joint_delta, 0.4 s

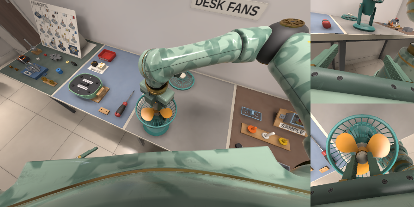R joints 89 18 -98 116 113 -101 -7, 333 -23 210, 0 0 -100, -68 -73 0, 25. L joints -37 25 4 80 162 -87 63, 162 255 10, 54 -84 -7, -84 -54 -4, 110. Torso joints 405. Base. Camera 109 -4 625, 49 -3 -87, -6 -100 0

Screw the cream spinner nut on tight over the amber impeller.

R549489447500492574960475 L501500500499501499500500 B500500500
